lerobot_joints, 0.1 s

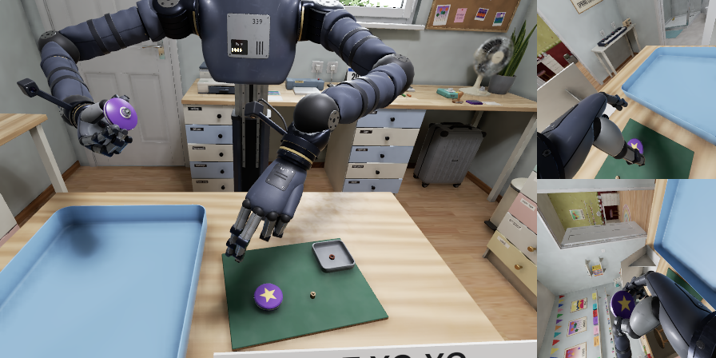R joints 48 67 -71 104 -133 -20 -20, 575 -191 336, 25 83 49, 82 8 -56, 48, tips 15 18 124, 23 82 128, 7 80 124, -10 43 56, -22 42 51. L joints 72 24 -79 70 69 -46 26, 675 40 173, -6 -22 -97, -91 41 -4, 94, tips 15 8 124, 24 -101 125, 6 -102 125, -10 -40 66, -21 -39 60. Torso joints 771. Base. Camera 1038 56 504, -85 2 -52, 0 100 4
{"right_j1.pos": 48.3, "right_j2.pos": 66.6, "right_j3.pos": -71.4, "right_j4.pos": 104.4, "right_j5.pos": -133.4, "right_j6.pos": -20.1, "right_j7.pos": -19.8, "right_grip.pos": 50, "right_thumb_x.pos": 15.4, "right_thumb_y.pos": 18.0, "right_thumb_z.pos": 123.6, "right_index_x.pos": 22.9, "right_index_y.pos": 82.4, "right_index_z.pos": 127.8, "right_middle_x.pos": 6.7, "right_middle_y.pos": 80.1, "right_middle_z.pos": 124.5, "right_ring_x.pos": -9.8, "right_ring_y.pos": 43.1, "right_ring_z.pos": 55.9, "right_little_x.pos": -21.9, "right_little_y.pos": 42.2, "right_little_z.pos": 50.8, "left_j1.pos": 71.7, "left_j2.pos": 24.4, "left_j3.pos": -79.5, "left_j4.pos": 70.4, "left_j5.pos": 69.2, "left_j6.pos": -46.1, "left_j7.pos": 26.3, "left_grip.pos": 98, "left_thumb_x.pos": 14.6, "left_thumb_y.pos": 7.8, "left_thumb_z.pos": 124.1, "left_index_x.pos": 23.6, "left_index_y.pos": -101.2, "left_index_z.pos": 125.2, "left_middle_x.pos": 6.0, "left_middle_y.pos": -101.7, "left_middle_z.pos": 125.3, "left_ring_x.pos": -9.8, "left_ring_y.pos": -40.2, "left_ring_z.pos": 65.9, "left_little_x.pos": -21.4, "left_little_y.pos": -38.7, "left_little_z.pos": 59.6, "t1.pos": 770.6, "forward.pos": 0.0, "left.pos": 0.0, "turn_left.pos": 0.0}

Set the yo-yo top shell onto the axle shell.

{"right_j1.pos": 48.3, "right_j2.pos": 66.6, "right_j3.pos": -71.5, "right_j4.pos": 104.3, "right_j5.pos": -133.4, "right_j6.pos": -20.2, "right_j7.pos": -19.8, "right_grip.pos": 35, "right_thumb_x.pos": 16.6, "right_thumb_y.pos": 51.0, "right_thumb_z.pos": 113.6, "right_index_x.pos": 23.4, "right_index_y.pos": 78.1, "right_index_z.pos": 127.8, "right_middle_x.pos": 5.9, "right_middle_y.pos": 53.5, "right_middle_z.pos": 114.6, "right_ring_x.pos": -9.9, "right_ring_y.pos": 43.3, "right_ring_z.pos": 55.9, "right_little_x.pos": -21.6, "right_little_y.pos": 42.2, "right_little_z.pos": 50.7, "left_j1.pos": 70.7, "left_j2.pos": 22.0, "left_j3.pos": -84.0, "left_j4.pos": 65.4, "left_j5.pos": 61.0, "left_j6.pos": -45.6, "left_j7.pos": 27.7, "left_grip.pos": 98, "left_thumb_x.pos": 14.6, "left_thumb_y.pos": 7.7, "left_thumb_z.pos": 124.1, "left_index_x.pos": 23.6, "left_index_y.pos": -101.0, "left_index_z.pos": 125.2, "left_middle_x.pos": 6.0, "left_middle_y.pos": -101.9, "left_middle_z.pos": 125.4, "left_ring_x.pos": -9.9, "left_ring_y.pos": -40.1, "left_ring_z.pos": 65.9, "left_little_x.pos": -21.2, "left_little_y.pos": -38.7, "left_little_z.pos": 59.7, "t1.pos": 771.0, "forward.pos": 0.1, "left.pos": 0.0, "turn_left.pos": 0.0}
